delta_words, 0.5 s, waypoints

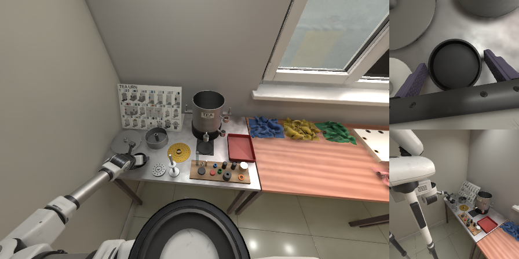R -326 718 414, -5 82 57, 100 0 9, 100. Base. Camera 742, 0 74 67, 100 0 0

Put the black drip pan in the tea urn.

R down 2 tipaway 0 close 8 B500500500
